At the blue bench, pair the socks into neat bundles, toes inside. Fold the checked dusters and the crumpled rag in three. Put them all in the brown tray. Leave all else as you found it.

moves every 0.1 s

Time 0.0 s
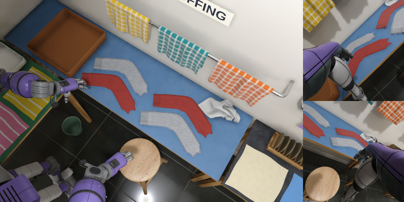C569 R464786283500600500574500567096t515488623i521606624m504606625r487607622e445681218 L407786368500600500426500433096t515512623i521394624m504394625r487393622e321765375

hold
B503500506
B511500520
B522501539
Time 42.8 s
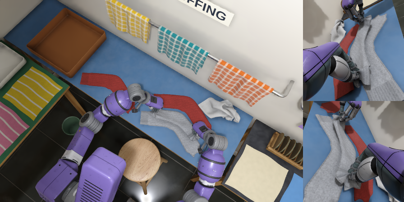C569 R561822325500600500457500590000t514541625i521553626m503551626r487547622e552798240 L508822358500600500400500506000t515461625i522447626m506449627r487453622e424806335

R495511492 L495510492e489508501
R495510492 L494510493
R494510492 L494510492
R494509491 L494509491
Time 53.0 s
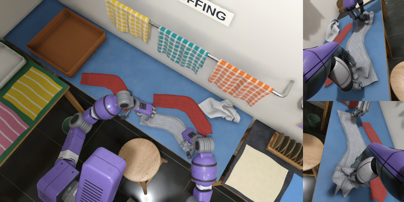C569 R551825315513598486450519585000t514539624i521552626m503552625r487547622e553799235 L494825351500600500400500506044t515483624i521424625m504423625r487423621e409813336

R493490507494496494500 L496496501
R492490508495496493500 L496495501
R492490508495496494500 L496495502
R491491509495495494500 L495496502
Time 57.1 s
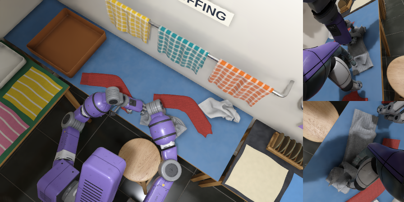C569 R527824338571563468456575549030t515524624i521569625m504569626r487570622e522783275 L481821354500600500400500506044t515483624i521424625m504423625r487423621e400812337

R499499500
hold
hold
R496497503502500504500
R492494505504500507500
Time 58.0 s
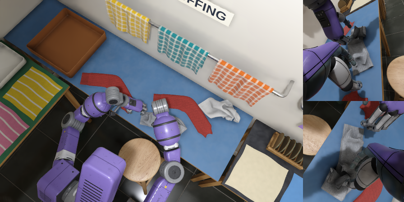C569 R523816341555579474443558558030t515524624i521569625m504569626r487570622e524781273 L481821354500600500400500506044t515483624i521424625m504423625r487423621e400812337

R506471496509506514500
R509473495508506513500e518491485
R512478494508508512500
R514484493508509510500
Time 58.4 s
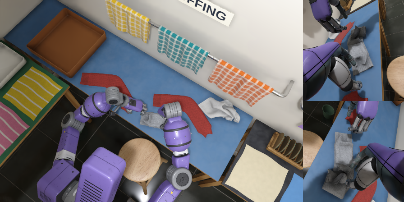C569 R526806339537591480441540570030t515524624i521569625m504569626r487570622e532778267 L481821354500600500400500506044t515483624i521424625m504423625r487423621e400812337

R519488490507511509500
R524490487507512509500
R530491484507512509500
R533493482507512509500
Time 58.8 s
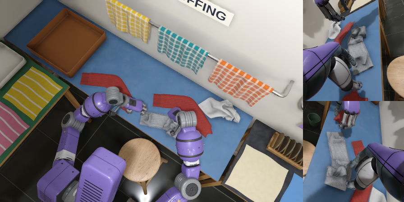C569 R536802334522596485449525583030t515524624i521569625m504569626r487570622e541781258 L481821354500600500400500506044t515483624i521424625m504423625r487423621e400812337

R535494481507512508500
R536495480507513508500
R535496482507512508500
R533498483506512508500
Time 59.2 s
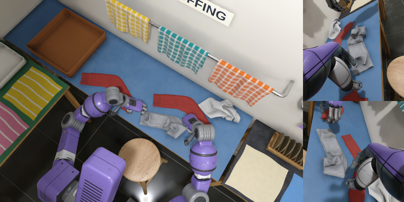C569 R548801327510599491461512591030t515524624i521569625m504569626r487570622e549785246 L481821354500600500400500506044t515483624i521424625m504423625r487423621e400812337

R532500484505512505500e513504475
R531501484503511503500
R530501485502511502500
R529501486502511501500
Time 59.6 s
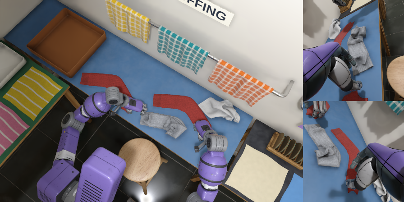C569 R560801320503600495476505597030t515524624i521569625m504569626r487570622e554786237 L481821354500600500400500506044t515483624i521424625m504423625r487423621e400812337

R530502486502511501500
R531503486503511501500
R529504487503510501500
R526504488502509501500
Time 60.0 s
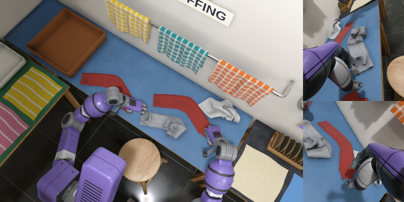C569 R573802315501600499491501600030t515524624i521569625m504569626r487570622e556788230 L481821354500600500400500506044t515483624i521424625m504423625r487423621e400812337

R520504491501507501500
R515503494501505501500
R508502497
R503500499500501500500
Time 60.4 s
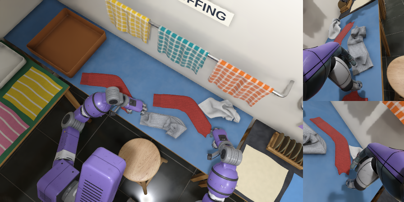C569 R579803312500600500499500600030t515524624i521569625m504569626r487570622e557789228 L481821354500600500400500506044t515483624i521424625m504423625r487423621e400812337

hold
hold
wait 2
R500500500 L506496497500502500500t500495500i500505500m500505500r500505500
L514491494500505500500t500489500i500511500m500510500r500511500
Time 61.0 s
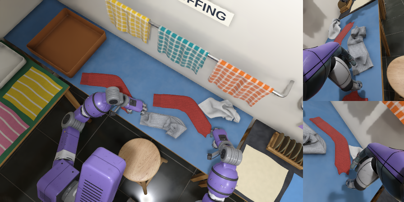C569 R579803312500600500499500600030t515524624i521569625m504569626r487570622e557788228 L482820353500600500400500507043t515482624i521425625m504424625r487424621e400812337

L522486491501508500500t500489500i500511500m500511500r500512500
L527484488500510500500t500490500i500511500m500511500r500512500
L530484487500510500500t500498500i500502500m500501500r500505500
L530486487500510500500t501486496i500508498m500503499r500504500
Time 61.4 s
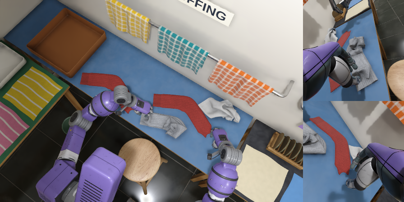C569 R579803312500600500499500600030t515524624i521569625m504569626r487570622e557788228 L493814349500600500402500520019t515470624i521437625m504437625r487438622e412807338

L530489487500510500500t500498500i500502500m500503500
L531492486500511499500t499499501
L532496485501511499500t500502500i500499500m500500501
L533500484502510499500t501485495i499509497m500504498
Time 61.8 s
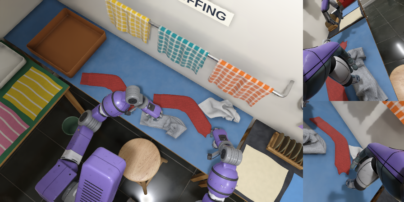C569 R579803312500600500499500600030t515524624i521569625m504569626r487570622e557788228 L504811344500600500406500533013t515467624i521440625m504439625r487439622e425802336

L536501482502509499500t500497500i500501500m500501500
L539501481502509499500t501491498i500505499m500503499
L542501480502510498500t501489496i500506498m500504499
L541501481502510498500t499507502i500496501m500499501
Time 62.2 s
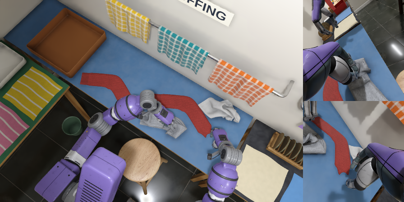C569 R579803312500600500499500600030t515524624i521569625m504569626r487570622e557788228 L521811336502600502412500547000t516456621i521445624m504442624r487439622e439798331

L540503480502510498500
L538503481502510499500
L534504483502510499500i500498501e528478480
L530504485502510498500e523475482
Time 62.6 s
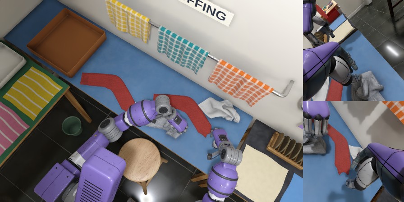C569 R579803312500600500499500600030t515524624i521569625m504569626r487570622e557789228 L535812329503600504419500558011t515466624i521440625m504440625r487439622e453791322

L523504489502509498500e519478483
L516505493502509498500e517482484
L508510497502508499500e510491489
L503516499501507499500e505500495
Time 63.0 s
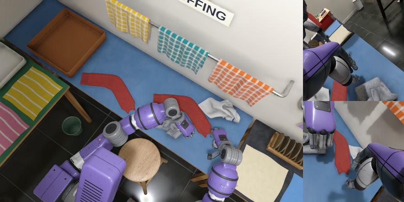C569 R579803312500600500499500600030t515524624i521569625m504569626r487570622e557788228 L544814324506600506427500569012t514467624i521439626m504440625r487439622e460783315

L500525500500505500500e500507500
L500530501500504500500e499509501
L499528502500503500500e498509502
L499522501e498508502
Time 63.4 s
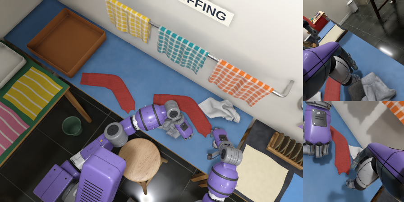C569 R579803312500600500499500600030t515524624i521569625m504569626r487570622e557789228 L544826325506600506433500574012t514467624i521439626m504440625r487439622e460786315

L499512500500501500500
L500504500
L500501500
hold
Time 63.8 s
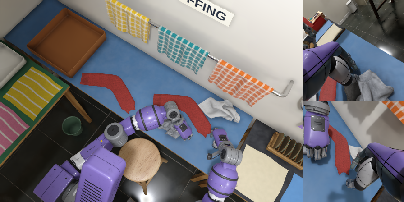C569 R579803312500600500499500600030t515524624i521569625m504569626r487570622e557789228 L544829325506600506434500575012t514467624i521439626m504440625r487439622e460788315

hold
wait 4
L498500503
L495500506
L492501509e491498509
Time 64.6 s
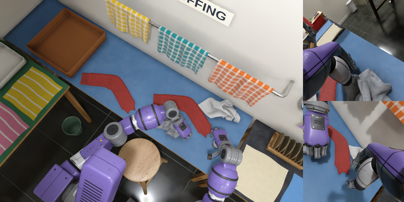C569 R579803312500600500499500600030t515524624i521569625m504569626r487570622e557789228 L542829326506600506434500575012t514467624i521439626m504440625r487439622e459788316

L490501512e489496510
L489501513
L489501512
L488502513
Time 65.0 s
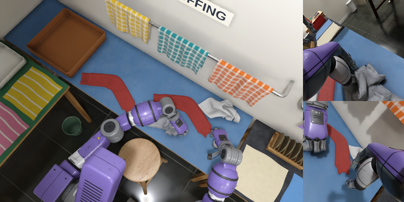C569 R579803312500600500499500600030t515524624i521569625m504569626r487570622e557789228 L538829331507600506434500575012t514467624i521439626m504440625r487439622e455787320

L488501513
L489501513
L489501512
L489501512
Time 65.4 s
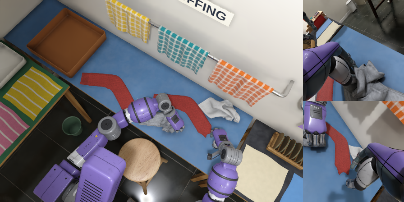C569 R579803312500600500499500600030t515524624i521569625m504569626r487570622e557789228 L533830337506600506434500575012t514467624i521439626m504440625r487439622e452788323

L489501512
L490501512
L490501511
L492501508t501500500
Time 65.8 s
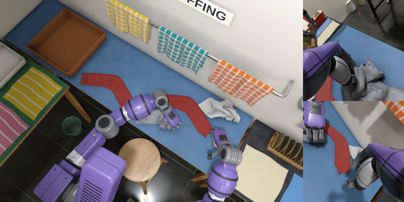C569 R579803312500600500499500600030t515524624i521569625m504569626r487570622e557789228 L529830341507600506434500575012t515467624i521439626m504440625r487439622e449788326

L494500506
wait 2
L500500500
Lt500501500
hold
L502499498t500507500i500495500m500494500r500494500
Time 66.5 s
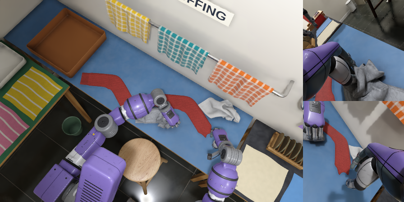C569 R579803312500600500499500600030t515524624i521569625m504569626r487570622e557789228 L528830342506600506434500575012t515467624i521439626m504440625r487439622e448788326

L506495494t500514500i500489500m500489500r500490500
L510490490t500516500i500489500m500489500r500490500
L513486486t500509500r500493500
L514483484t500501500
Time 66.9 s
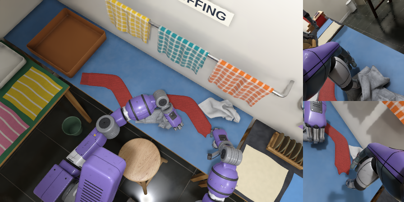C569 R579803312500600500499500600030t515524624i521569625m504569626r487570622e557789228 L532827339506600506434500575038t515481624i521428626m504428625r487429622e450787324

L515481483e512485490
L514480484e512482489
L513480485e513483488
L513479486e515485484
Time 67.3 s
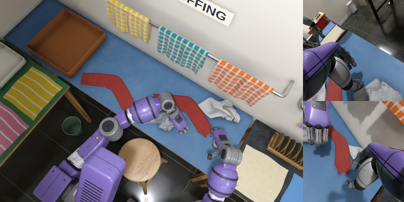C569 R579803312500600500499500600030t515524624i521569625m504569626r487570622e557789228 L538818332506600506434500575036t515479624i521428626m504428625r487427622e455780320

L511481488e514488484
L509483489e513489486
L507488492e509491487
L505491495
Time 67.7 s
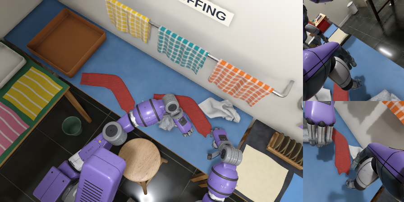C569 R579803312500600500499500600030t515524624i521569625m504569626r487570622e557789228 L541812327506600506434500575036t515479624i521428626m504428625r487427622e461775313

hold
L500499500
hold
hold
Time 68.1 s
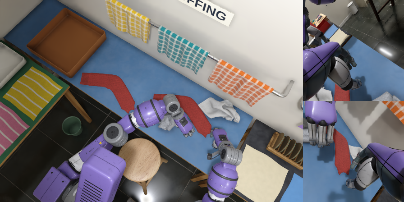C569 R579803312500600500499500600030t515524624i521569625m504569626r487570622e557789228 L542811327506600506434500575036t515479624i521428626m504428625r487427622e461775312

L492499505499497500500
L482497511498494501500
L470497518498490501500
L463498519497487502500e449501540
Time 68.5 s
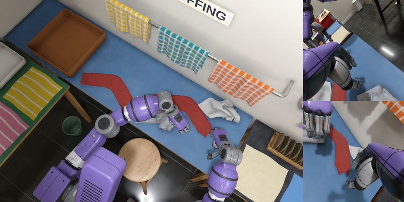C569 R579803312500600500499500600030t515524624i521569625m504569626r487570622e557789228 L536810331505600505428500569036t515479624i521428626m504428625r487427622e451776323

L459499521496486502500e447500535
L460499521496486502500
L459499521497486502500
L460500520497487502500
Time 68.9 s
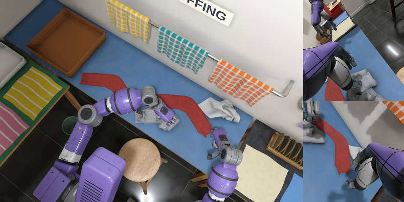C569 R579803312500600500499500600030t515524624i521569625m504569626r487570622e557789228 L517809340501600501414500551036t515479624i521428626m504428625r487427622e430776335

L459501520498487501500e453501514
L460503520499488501500e454499510
L459505521499488500500
L460507520499488500500
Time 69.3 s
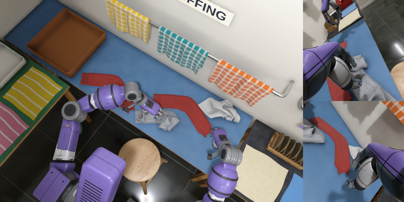C569 R579803312500600500499500600030t515524624i521569625m504569626r487570622e557788228 L500811349501600500406501535036t515479624i521428626m504428625r487427622e411777340

L460508519500488500500
L460509519500488501500
L463510518500489501500e463504498
L468509515500490500500e469501497
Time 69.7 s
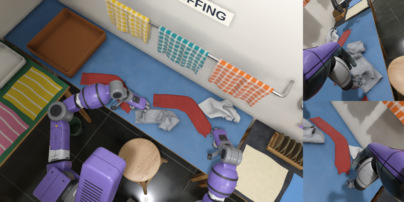C569 R579803312500600500499500600030t515524624i521569625m504569626r487570622e557789228 L484815356500600500402500519036t515479624i521428626m504428625r487427622e394779341

L474507512500492500500
L480506509500494500500
L488505506
hold
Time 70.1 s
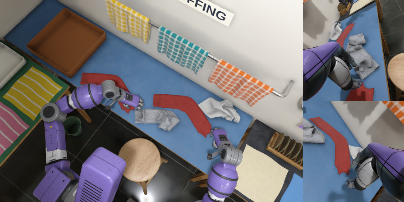C569 R579803312500600500499500600030t515524624i521569625m504569626r487570622e557788228 L477817360501600500401501512036t515479624i521428626m504428625r487427622e385780339

hold
hold
L510503492499497501500
L519507485499494501500
L521512483500493500500
